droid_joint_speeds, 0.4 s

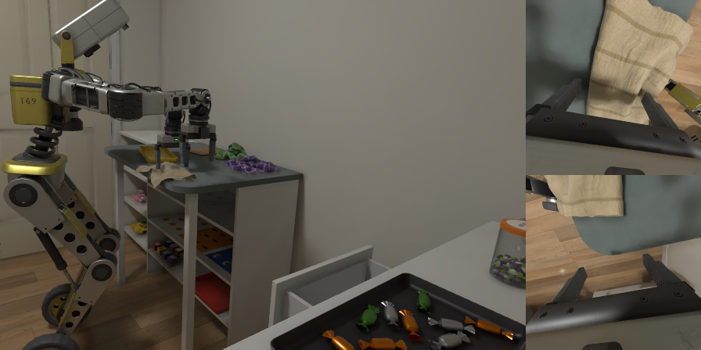R joints 82 52 -79 95 86 -95 -69, 473 -262 896, 0 0 -100, 93 37 0, 100. L joints 84 3 -96 84 85 -84 12, 405 -64 831, -1 0 -100, -94 -34 0, 108. Torso joints 352. Base. Camera 287 -1490 1142, 32 92 -23, 95 -31 7

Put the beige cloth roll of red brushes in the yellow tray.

[0.00, 0.00, 0.00, 0.00, 0.00, 0.00, 0.00, 0.09, -0.06, -0.02, -0.04, -0.04, -0.05, 0.05, -0.01, 0.02, 0.000, 0.000, 0.000, 0.000]
